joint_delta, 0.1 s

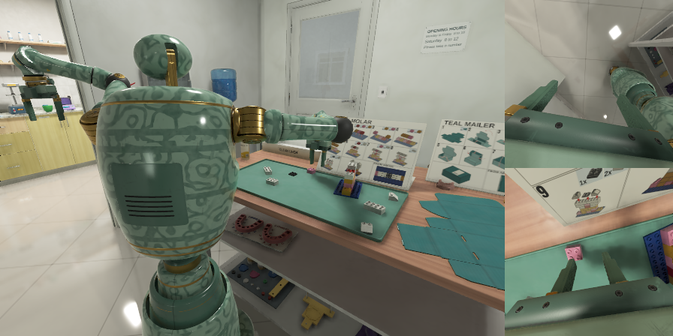R joints 76 75 -66 83 -131 107 13, 484 -531 67, 0 0 -100, -64 -77 0, 48. L joints 124 12 63 99 13 136 8, 252 580 335, 0 0 -100, 0 -100 0, 110. Torso joints 246. Base. Camera -642 -295 453, 94 7 -34, 7 -100 -2

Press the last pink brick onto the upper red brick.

R494458500478486492545500 L501500500501500500500500 B500500500
